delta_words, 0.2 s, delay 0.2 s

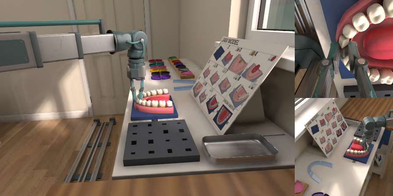R -60 280 758, -5 100 0, 99 5 -10, 13. Base. Camera 338, -2 36 93, 100 6 0

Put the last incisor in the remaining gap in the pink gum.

R down 1 tipleft 1 open 15 B500500500
